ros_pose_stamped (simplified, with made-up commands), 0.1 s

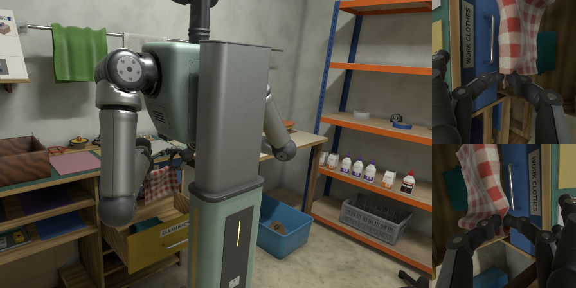R 410 -142 782, 58 32 -74, 79 -1 61, 0, tips 0 -11 144, 23 78 145, 0 7 145, -23 77 145. L 406 -9 772, 56 -37 -74, -80 1 -60, 1, tips 0 12 144, 23 -77 146, 0 -7 144, -23 -87 141. Base. Camera -673 553 1286, 71 -64 -29, -65 -76 6
right_pose: {position: {x: 0.4100, y: -0.1416, z: 0.7822}, orientation: {x: 0.626, y: 0.693, z: 0.339, w: 0.116}}
right_gripper: {position: 0.0004}
right_thumb: {thumb_x: 0.0000, thumb_y: -0.0115, thumb_z: 0.1441}
right_index: {index_x: 0.0230, index_y: 0.0776, index_z: 0.1455}
right_middle: {middle_x: 0.0000, middle_y: 0.0066, middle_z: 0.1446}
right_ring: {ring_x: -0.0230, ring_y: 0.0775, ring_z: 0.1450}
left_pose: {position: {x: 0.4060, y: -0.0091, z: 0.7720}, orientation: {x: -0.611, y: 0.705, z: -0.347, w: 0.093}}
left_gripper: {position: 0.0013}
left_thumb: {thumb_x: 0.0000, thumb_y: 0.0120, thumb_z: 0.1436}
left_index: {index_x: 0.0230, index_y: -0.0774, index_z: 0.1456}
left_middle: {middle_x: 0.0000, middle_y: -0.0070, middle_z: 0.1443}
left_ring: {ring_x: -0.0230, ring_y: -0.0874, ring_z: 0.1411}
base: {forward: 0.0000, left: 0.0000, turn_left: 0.000}

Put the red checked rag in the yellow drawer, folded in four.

right_pose: {position: {x: 0.4099, y: -0.1423, z: 0.7628}, orientation: {x: 0.626, y: 0.693, z: 0.339, w: 0.116}}
right_gripper: {position: 0.0000}
right_thumb: {thumb_x: 0.0000, thumb_y: -0.0066, thumb_z: 0.1417}
right_index: {index_x: 0.0230, index_y: 0.0776, index_z: 0.1451}
right_middle: {middle_x: 0.0000, middle_y: 0.0002, middle_z: 0.1420}
right_ring: {ring_x: -0.0230, ring_y: 0.0776, ring_z: 0.1449}
left_pose: {position: {x: 0.4058, y: -0.0095, z: 0.7525}, orientation: {x: -0.611, y: 0.705, z: -0.347, w: 0.094}}
left_gripper: {position: 0.0000}
left_thumb: {thumb_x: 0.0000, thumb_y: 0.0072, thumb_z: 0.1416}
left_index: {index_x: 0.0230, index_y: -0.0777, index_z: 0.1451}
left_middle: {middle_x: 0.0000, middle_y: -0.0010, middle_z: 0.1419}
left_ring: {ring_x: -0.0230, ring_y: -0.0880, ring_z: 0.1401}
base: {forward: 0.0000, left: -0.0002, turn_left: 0.000}
